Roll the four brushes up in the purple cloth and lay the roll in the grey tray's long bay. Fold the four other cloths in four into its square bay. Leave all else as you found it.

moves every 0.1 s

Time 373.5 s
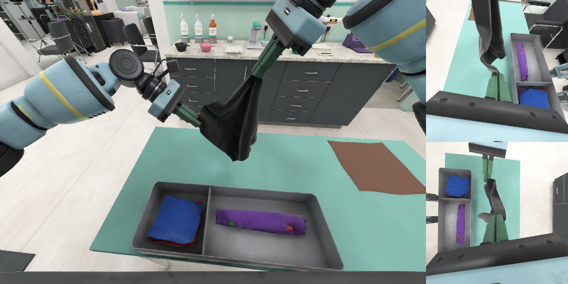C546 R526540341460591513487480597002e596535296 L488574338573568490478509403002e395550289 E500546

R491507507498506496500e490491503 L472481513501496516500
R490508507499506495500e492487501 L473482514502496516500e503469500
R490509507499506495500e490491502 L474483514503496516500
R490509508499505496500e487496504 L476484513503496516500
R490513508498505496500e487499504 L477487513503496517500
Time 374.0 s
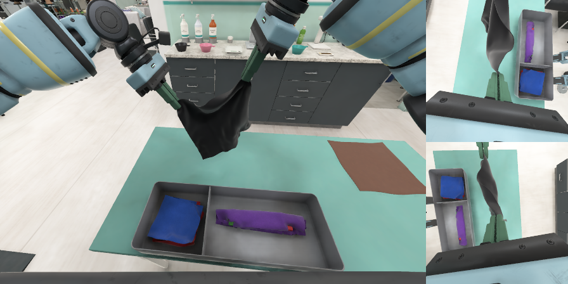C546 R520544345470594514496484599002e590531297 L473564345550586497483506402002e397535290 E500546

R489515508499505495500e486500504 L478487513503496517500
R489517509499505495500 L479489513504496517500
R488520509499505495500 L479493514504497517500
R488522510499506493500 L479496516504497516500
R488525510499506492500 L479499517505496515500
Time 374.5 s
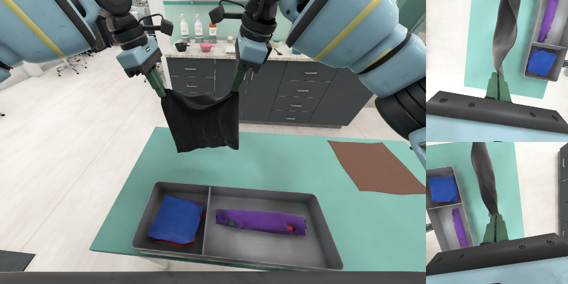C546 R514554349481597514504486599002e580532300 L461559353521598505488507401002e404525291 E500546

R489525509499505492500 L481501516505496514500
R491523508499504493500 L484503514504497512500
R494518506499504494500 L489503511504498509500
R496513504499503496500 L492502508503499506500
R498507502
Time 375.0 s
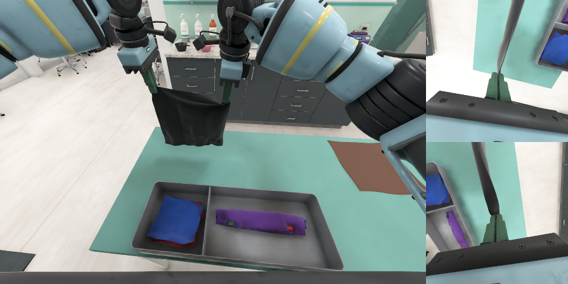C546 R510565353494599513510487599002e571534301 L453560359502599512490512401002e408522292 E500546

R499502501
hold
L500500500500499500500
hold
hold
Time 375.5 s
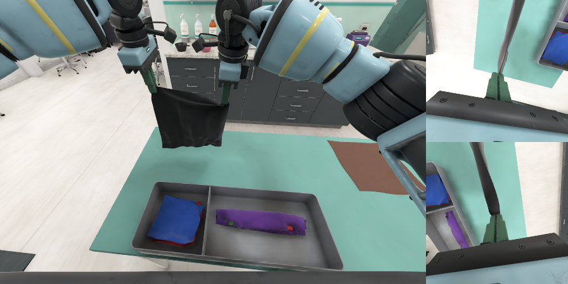C546 R510565353494599513510487599002e571534301 L453560360501599512491512401002e408522292 E500546

hold
hold
hold
hold
hold
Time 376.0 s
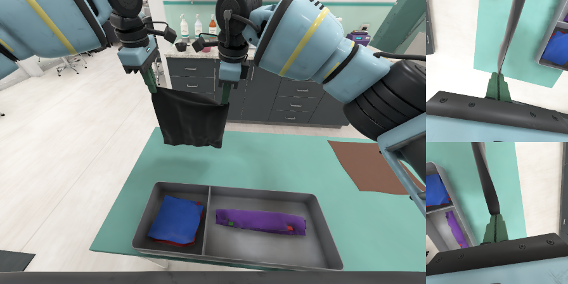C546 R510565353494599513510487599002e571534301 L453560360501599512491512401002e408522292 E500546

hold
hold
R500499500
hold
hold
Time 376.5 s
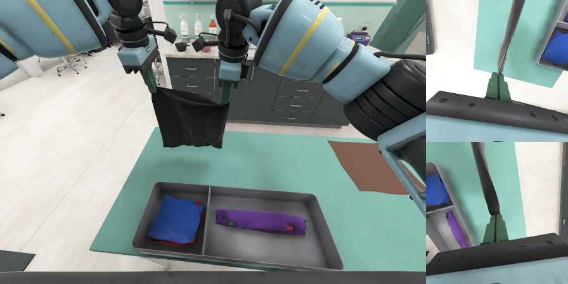C546 R510565354494599513510487599002e571534301 L453560360501599512491512401002e408522292 E500546

hold
hold
hold
hold
hold
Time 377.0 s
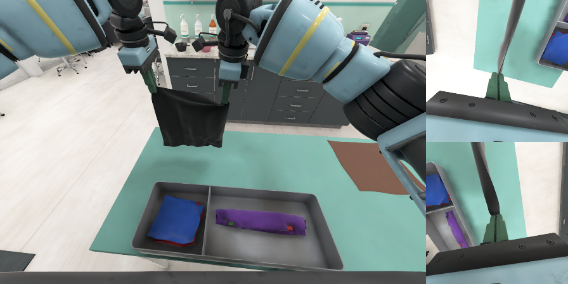C546 R510565353494599513510487599002e571534301 L453560360501599512491512401002e408522292 E500546

hold
hold
hold
hold
hold
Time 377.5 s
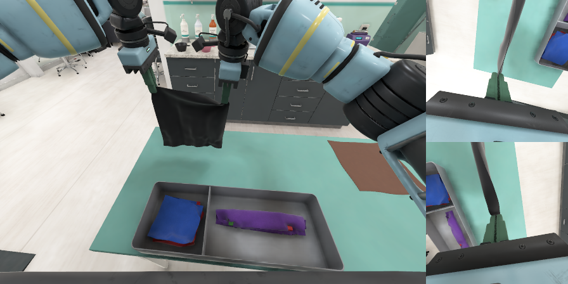C546 R510565353494599513510487599002e571534301 L453560360501599512491512401002e408522292 E500546

hold
hold
R501505501 L500504502
R501511503 L501509503
R502517504 L501515504
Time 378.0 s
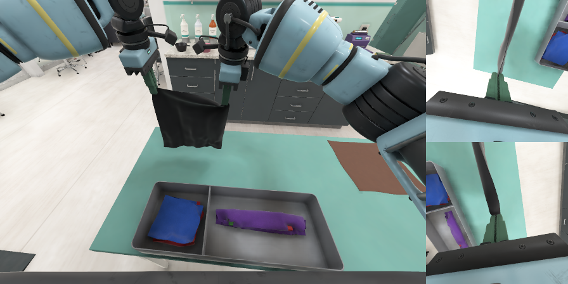C546 R510567354494599513510487599002e571535302 L453562360501599512491512401002e408523292 E500546

R501520504 L501517504e499505501
R501522502 L500519502500501500500
R501523501 L500519501
R500522498 L499521498
R499521495 L499520495
